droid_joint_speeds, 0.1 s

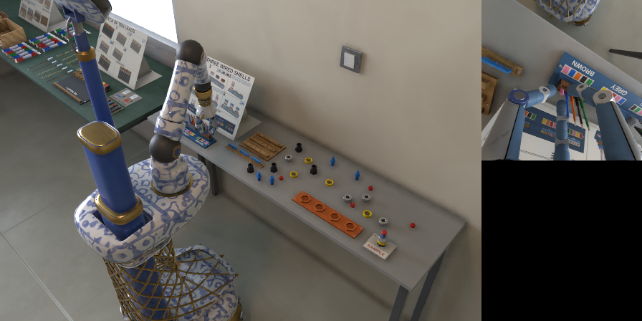R joints -13 34 20 114 -22 36 -41, 428 200 838, 1 -3 -100, 1 100 -3, 21, tips 0 -19 146, 16 9 146, -16 9 146. Torso joints 516. Base. Camera -623 -1099 2099, 52 55 -66, 70 -72 -4

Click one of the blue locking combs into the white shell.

[0.14, -0.31, 0.17, -0.06, 0.20, 0.36, -0.17, 0.64, 0.000, -0.054, 0.000, 0.050, 0.031, 0.000, -0.049, 0.032, -0.001, 0.000, 0.000, 0.000, 0.00]
